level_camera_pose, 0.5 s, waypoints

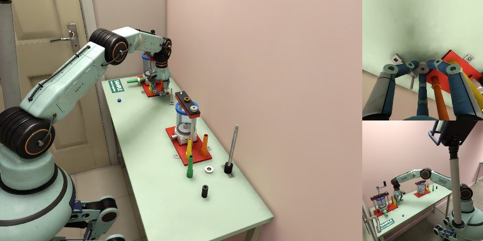R -75 700 1154, 0 100 0, -44 0 90, 21, tips 0 -18 146, 16 9 146, -16 9 146. Base. Camera 741, 2 60 80, 100 -3 0
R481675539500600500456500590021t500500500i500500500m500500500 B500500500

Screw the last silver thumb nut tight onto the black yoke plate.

R491652513500600500415500552006t500509496i488493494m512493494
